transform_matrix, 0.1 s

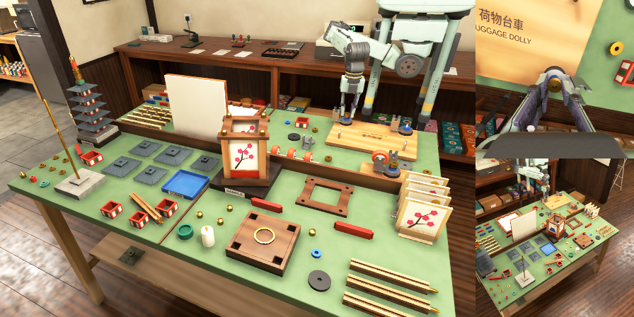R 566 -203 74, 0 0 -100, 21 -98 0, 23. Base. Camera 1796 -99 642, -74 -38 -56, -43 90 -5
matrix: 0.977 0.215 0.001 0.566 0.215 -0.977 -0.001 -0.203 0.001 0.001 -1.000 0.074; gripper: 0.023
base: 0.000 0.000 0.000

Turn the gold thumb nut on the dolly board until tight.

matrix: 0.946 -0.324 0.001 0.566 -0.324 -0.946 -0.002 -0.202 0.001 0.002 -1.000 0.075; gripper: 0.019
